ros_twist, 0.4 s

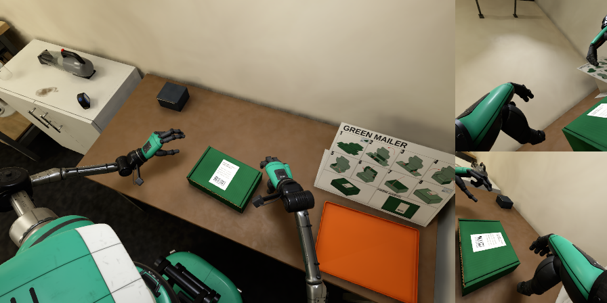R 564 -95 205, 6 25 -97, 72 66 22, 73, tips 15 2 125, 21 91 126, 4 91 125, -12 91 122, -27 89 109. L 520 275 178, 76 -43 -50, -48 15 -86, 73, tips 15 -2 125, 24 -90 126, 7 -90 126, -10 -41 66, -21 -39 59. Base. Camera 240 -224 1027, 36 32 -87, 56 -83 -7

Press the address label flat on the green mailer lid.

finished: true
